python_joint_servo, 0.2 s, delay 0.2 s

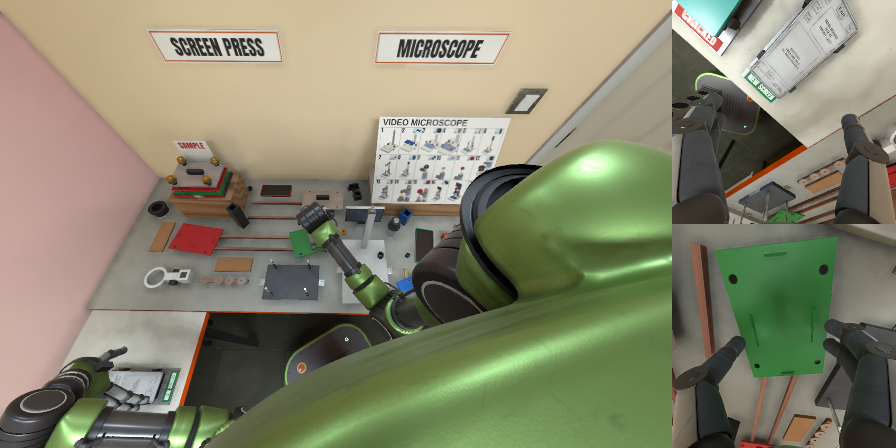R joints -12 -2 112 -15 -73 -157, 503 -161 54, 0 0 -100, -98 21 0, 87, tips 0 -52 146, 12 52 147, -12 52 147. L joints 51 -12 135 24 -90 149, 319 442 133, 0 0 -100, 98 21 0, 126, tips 0 75 145, 12 -74 147, -12 -74 147. Torso joints 632. Base. Camera 91 -33 823, 46 -26 -85, -49 -87 0
right.servo_j([-0.205, -0.034, 1.950, -0.270, -1.270, -2.733])
right.gripper.move(0.087)
right.move_thumb(0.000, -0.052, 0.146)
right.move_index(0.012, 0.052, 0.147)
right.move_middle(-0.012, 0.052, 0.147)
left.servo_j([0.884, -0.203, 2.360, 0.414, -1.579, 2.595])
left.gripper.move(0.126)
left.move_thumb(0.000, 0.075, 0.145)
left.move_index(0.012, -0.074, 0.147)
left.move_middle(-0.012, -0.074, 0.147)
torso.move(0.632)
base.move(0.000, 0.000, 0.000)

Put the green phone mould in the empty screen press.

right.servo_j([-0.210, -0.032, 1.936, -0.282, -1.264, -2.728])
right.move_index(0.012, 0.051, 0.146)
right.move_middle(-0.012, 0.051, 0.146)
